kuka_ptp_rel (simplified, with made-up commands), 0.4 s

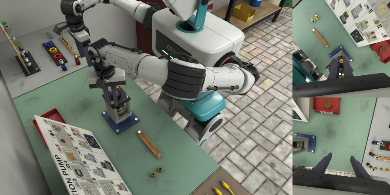R joints 118 75 -102 115 -77 100 -142, 377 -361 192, 0 0 -100, 4 -100 0, 77. L joints 120 3 -107 89 121 -77 141, 401 -48 182, 0 0 -100, 89 -45 0, 14. Torso joints 345. Base. Camera 574 458 815, -36 -54 -76, -82 57 -1

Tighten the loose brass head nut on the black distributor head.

R: PTP_REL {A1 0.03, A2 0.01, A3 0.02, A4 0.10, A5 0.01, A6 0.02, A7 0.10}
L: PTP_REL {A1 -4.82, A2 1.29, A3 5.54, A4 0.12, A5 -5.59, A6 -4.52, A7 -41.60}
L: GRIP(0.0)
